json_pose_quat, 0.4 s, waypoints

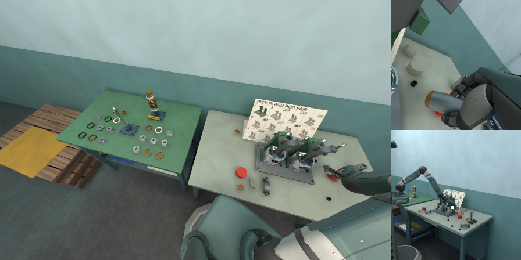R 650 -237 122, 22 -9 -97, 89 -39 24, 29, tips 15 24 124, 21 68 125, 4 67 124. Base. Head 40 55. Camera -4 219 842, 44 37 -82, 64 -77 0
{"arm": {"position": [0.650, -0.237, 0.122], "rotation": [0.099, 0.830, 0.546, 0.066], "gripper": 0.029, "thumb": [0.015, 0.024, 0.124], "index": [0.021, 0.068, 0.125], "middle": [0.004, 0.067, 0.124]}, "base": [0.000, 0.000, 0.000], "head": [0.699, 0.961]}

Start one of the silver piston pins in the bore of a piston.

{"arm": {"position": [0.556, -0.181, 0.098], "rotation": [-0.092, 0.933, 0.265, 0.226], "gripper": 0.014, "thumb": [0.017, 0.047, 0.117], "index": [0.020, 0.052, 0.121], "middle": [0.004, 0.061, 0.122]}, "base": [0.000, 0.000, -0.001]}
